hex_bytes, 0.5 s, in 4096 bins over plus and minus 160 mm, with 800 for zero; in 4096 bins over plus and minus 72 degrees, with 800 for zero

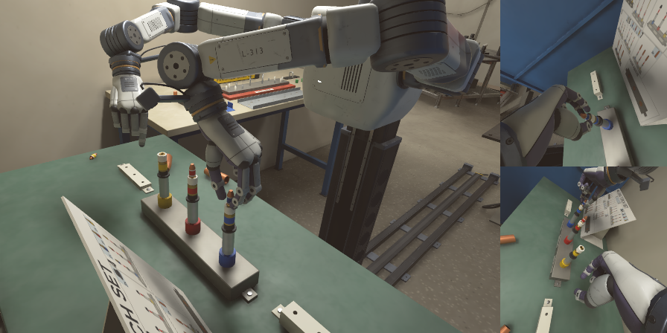R -229 330 714, 0 100 1, 36 1 -93, 12, tips 15 28 124, 15 66 126, 7 43 74, -10 41 66, -22 39 59. L -12 317 474, 0 100 0, -85 0 53, 15, tips 15 -32 124, 24 -62 126, 7 -61 125, -10 -40 66, -21 -40 59. Base. Camera 502, 3 48 88, 100 -7 0

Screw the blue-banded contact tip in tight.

800800800800800800E148008008008008008008008008008008008008008008008087F7803800800800EE68017D880D800853809800841800800800800800800800800800800
